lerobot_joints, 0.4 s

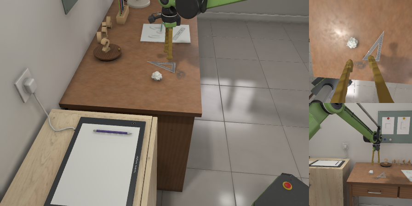R joints -14 48 115 0 89 -48, 907 212 124, -1 0 -100, 88 -47 -1, 46. Torso joints 171. Camera 192 881 755, 55 -45 -70, -64 -77 0
{"j1.pos": -13.8, "j2.pos": 47.6, "j3.pos": 114.7, "j4.pos": 0.0, "j5.pos": 89.5, "j6.pos": -47.9, "grip.pos": 48, "t1.pos": 171.3}

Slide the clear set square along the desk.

{"j1.pos": -10.1, "j2.pos": 51.7, "j3.pos": 117.1, "j4.pos": -0.3, "j5.pos": 89.0, "j6.pos": -53.2, "grip.pos": 48, "t1.pos": 171.2}
